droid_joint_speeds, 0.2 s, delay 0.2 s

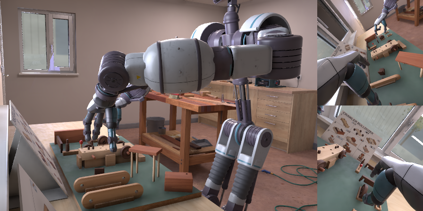R joints 54 60 -69 125 9 -66 77, 613 -222 108, 26 -1 -97, 97 -3 26, 43, tips 21 14 153, 22 101 155, 9 55 92. L joints 88 48 -84 76 115 -63 -62, 766 249 189, 1 -1 -100, -17 99 -1, 119, tips 21 14 152, 30 -130 154, 6 -130 154. Torso joints 546. Base. Camera 1010 1079 437, -46 -87 -15, -89 46 3

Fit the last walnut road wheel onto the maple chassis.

[-0.12, -0.01, -0.02, -0.15, -0.14, 0.30, 0.03, 0.64, 0.000, 0.000, 0.000, 0.000, 0.000, 0.000, 0.000, 0.000, 0.000, 0.00, 0.00, 0.00, -0.01, 0.00, 0.00, 0.00, 0.00, 0.000, 0.000, 0.000, 0.000, 0.000, 0.000, 0.000, 0.000, 0.000, 0.000, 0.000, 0.000, 0.00]
